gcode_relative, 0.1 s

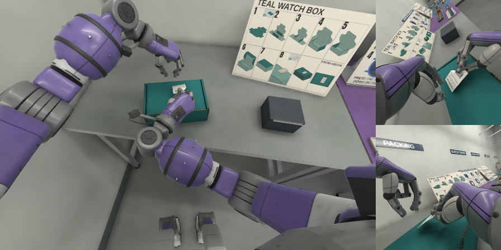R 477 -21 970, 89 -9 -45, 15 -87 46, 0, tips 15 43 123, 25 45 124, 4 47 124, -12 47 122. L 547 12 997, 9 0 -100, -4 100 0, 18, tips 15 -31 124, 23 -64 125, 6 -63 125, -10 -40 66. Base. Head -6 60. Camera 103 -7 1388, 50 -5 -87, -10 -99 0

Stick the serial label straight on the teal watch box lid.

T1 G91 G1 X0.6 Y-0.5 Z-1.4 A0.2 B0.0 C0.0 S0.0
T2 G91 G1 X0.0 Y0.0 Z0.0 A0.0 B0.0 C0.0 S18.1
